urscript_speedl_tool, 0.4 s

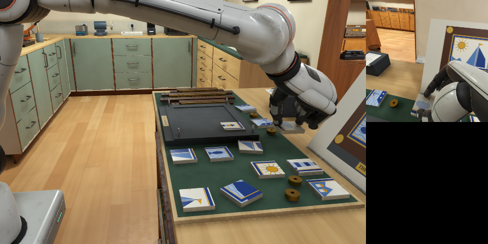R 262 248 675, -3 86 51, 100 0 6, 18, tips 21 39 177, 22 93 178, 10 64 89, -14 61 79, -31 59 72. Base. Camera 346, 0 36 93, 100 -1 0

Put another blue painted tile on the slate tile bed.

speedl(in_tool([0.005, -0.004, -0.014, -0.32, -0.01, 0.54]), a=5)
rq_move(249)
set_thumb([0.000, -0.005, 0.001])
set_index([0.000, 0.005, 0.002])
set_middle([0.000, 0.000, 0.000])
set_ring([0.000, 0.000, 0.000])
set_little([0.000, 0.000, 0.000])
set_base([0.000, 0.000, 0.000])
